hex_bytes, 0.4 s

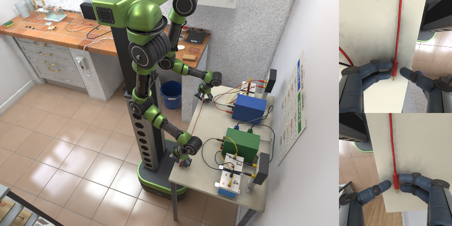R 18 1170 617, 2 100 -1, 94 -2 -34, 15, tips 0 -17 130, 12 15 131, -12 16 130. L 202 1170 1119, 1 100 0, -94 2 35, 15, tips 0 17 129, 12 -15 130, -12 -16 131. Base. Camera 1180, -3 76 65, 100 4 0

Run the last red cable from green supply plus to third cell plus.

8047FF877814815805E0F8008008008008008008008008007FF7F887C7F27F5804E0B800800800800800800800800800800800800
